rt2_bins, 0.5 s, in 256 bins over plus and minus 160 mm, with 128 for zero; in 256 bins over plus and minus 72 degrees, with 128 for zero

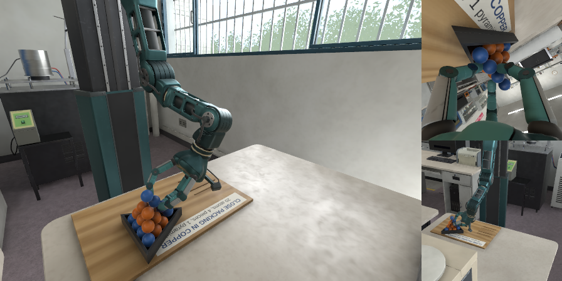R 332 -193 83, -22 -79 -57, 27 -61 75, 32, tips 0 -27 152, 16 9 152, -23 13 151. Base. Camera 656 -467 396, -51 79 -35, 84 55 1

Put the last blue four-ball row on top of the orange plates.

0 128 128 119 128 128 128 201 127 122 130 137 135 133 123 128 129 128 128 128
